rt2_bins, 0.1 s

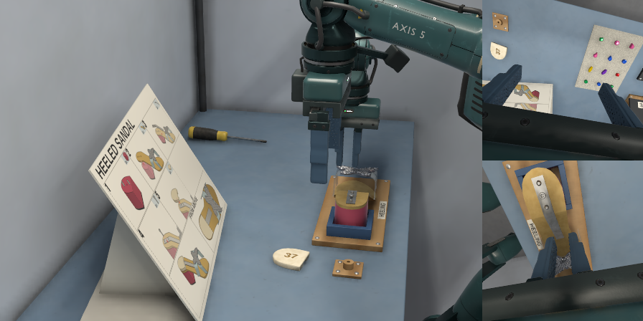R 363 30 127, 0 0 -100, 100 1 0, 19. L 349 450 307, 0 0 -100, 0 100 0, 110. Base. Camera 229 1350 683, 23 -89 -39, -97 -25 -2

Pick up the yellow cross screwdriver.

0 128 128 128 128 128 128 211 128 128 128 128 128 128 0 131 115 128
